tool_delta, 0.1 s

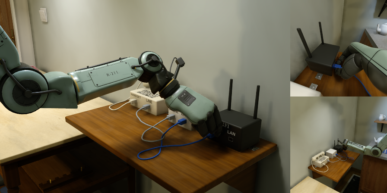R 187 382 826, 42 86 28, 59 -2 -81, 3, tips 14 41 147, 21 74 150, 8 54 76, -14 52 68. Camera 424, 0 32 95, 100 1 0

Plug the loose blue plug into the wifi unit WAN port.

R499500501500500500504t500496501i500503500m500500502r500499502
